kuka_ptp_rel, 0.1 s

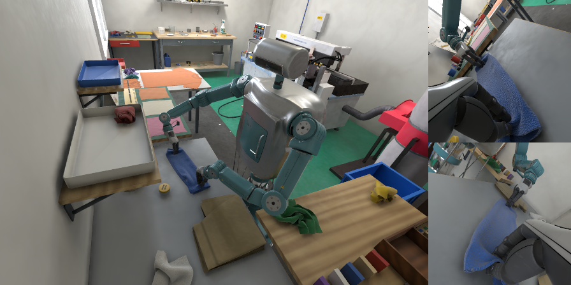R joints 53 46 -65 52 120 -76 -109, 455 -315 18, -1 17 -99, -10 98 17, 4, tips 17 36 125, 21 55 126, 5 56 126. L joints 36 24 -64 101 42 -54 -21, 392 -9 26, 16 -2 -99, -19 98 -5, 0, tips 14 -35 124, 22 -49 125, 8 -48 125. Torso joints 357. Base. Camera 666 693 860, -35 -73 -59, -92 38 7

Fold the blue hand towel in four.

R: GRIP(0.0)
